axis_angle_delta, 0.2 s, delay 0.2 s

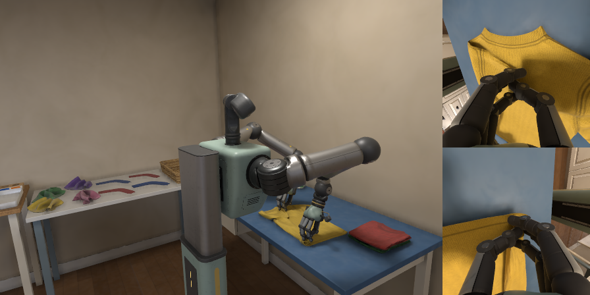R 351 -135 870, -42 0 -91, -90 11 42, 0, tips 0 2 140, 23 -5 141, 0 16 149, -23 -4 142. L 476 163 876, -42 0 -91, 90 -9 -42, 0, tips 0 -4 140, 23 7 141, 0 -17 150, -23 7 141. Base. Camera -581 -986 1559, 50 84 -21, 86 -51 -5

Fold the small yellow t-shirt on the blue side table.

right position: 0.3 -0.1 0.0; gripper: 0.0; thumb: 0.0 0.1 -0.1; index: 0.0 0.6 0.3; middle: 0.0 -1.5 -0.5; ring: 0.0 0.6 0.2
left position: 0.2 0.0 0.0; thumb: 0.0 -0.1 -0.1; index: 0.0 -0.7 0.3; middle: 0.0 1.7 -0.6; ring: 0.0 -0.7 0.2
